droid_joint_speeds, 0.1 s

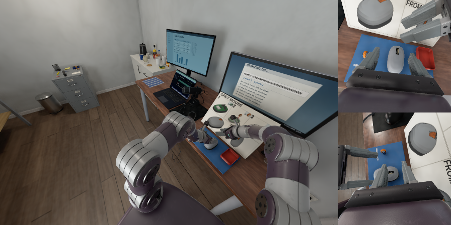R joints -9 57 -4 81 62 40 74, 612 24 123, 25 62 -75, 92 -39 -1, 40. L joints -7 6 73 72 142 27 28, 557 69 95, 70 -36 -61, -40 -91 8, 80. Torso joints 675. Base. Camera 12 47 757, 61 41 -68, 56 -83 0

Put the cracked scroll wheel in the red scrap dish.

[0.00, 0.00, 0.00, 0.00, 0.00, 0.00, 0.00, 0.58, -0.09, -0.03, 0.07, -0.03, 0.16, 0.00, -0.09, 0.15, 0.000, 0.000, 0.000, 0.00]
